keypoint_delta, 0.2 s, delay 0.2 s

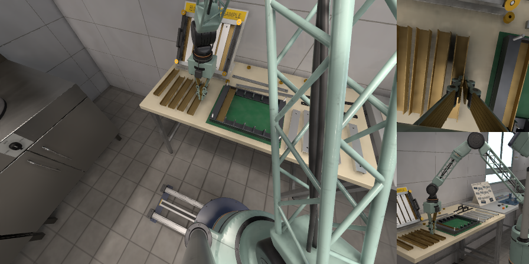R 20 606 618, 0 100 0, 93 0 -37, 2. Base. Camera 634, 0 86 51, 100 0 0

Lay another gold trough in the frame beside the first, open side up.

R538462484504499499495499503 B500500500
